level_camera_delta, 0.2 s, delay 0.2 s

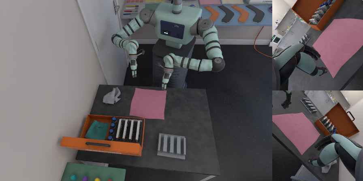R -77 874 799, 0 100 0, -7 0 -100, 36, tips 13 15 104, 18 63 105, 4 64 105. L 134 926 704, -1 100 -2, 26 3 97, 36, tips 13 -15 105, 18 -63 106, 4 -64 105. Base. Camera 1010, -6 80 59, 100 8 0

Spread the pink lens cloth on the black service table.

R512566445498503500501t500500500i500500500 L500533499500500500501t500500500i500500500m500500500 B500500500
